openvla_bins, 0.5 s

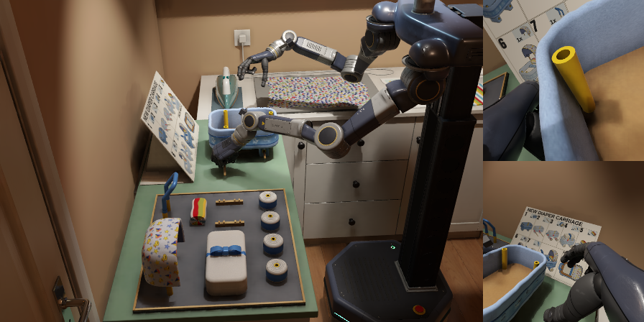R 44 -322 1929, -23 97 -5, -92 -24 -32, 79, tips 15 0 125, 24 94 126, 6 94 125, -10 40 67, -22 39 60. L -64 14 1784, 2 71 70, 99 -11 9, 0, tips 18 -35 107, 19 -54 108, 7 -45 64, -10 -42 58, -22 -41 53. Base. Camera 973, -3 -85 -53

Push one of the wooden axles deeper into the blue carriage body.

128 128 128 128 128 128 212 128 128 128 128 128 128 128 128 128 128 128 128 128 128 128 129 128 128 128 128 128 51 127 138 128 126 114 128 128 129 134 128 128 131 128 129 130 128 128 128
